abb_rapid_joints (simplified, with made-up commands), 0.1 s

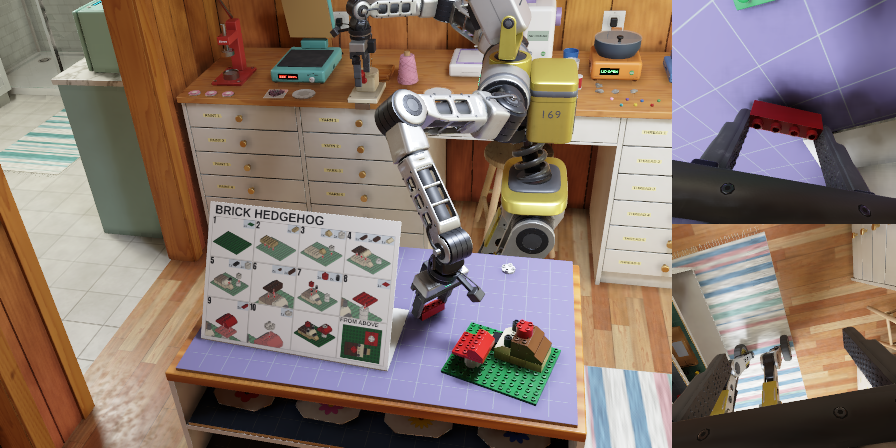R joints 108 50 -97 86 -79 97 -144, 488 -285 229, 0 0 -100, 0 -100 0, 110. L joints 118 40 114 103 76 66 4, 171 551 36, 25 -23 -94, 68 73 0, 63. Torso joints 442. Base. Camera 14 1709 1019, 24 -80 -55, -97 -24 -8
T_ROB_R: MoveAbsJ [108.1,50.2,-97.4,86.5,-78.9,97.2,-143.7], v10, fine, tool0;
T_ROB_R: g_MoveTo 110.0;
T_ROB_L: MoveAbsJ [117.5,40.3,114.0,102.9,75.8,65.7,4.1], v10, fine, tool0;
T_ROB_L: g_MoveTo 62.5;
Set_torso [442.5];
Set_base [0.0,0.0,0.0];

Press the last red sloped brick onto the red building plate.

T_ROB_R: MoveAbsJ [108.1,50.2,-97.4,86.6,-78.9,97.2,-143.6], v10, fine, tool0;
T_ROB_L: MoveAbsJ [119.0,41.2,109.0,100.9,74.4,69.9,8.2], v200, fine, tool0;
T_ROB_L: g_MoveTo 52.5;
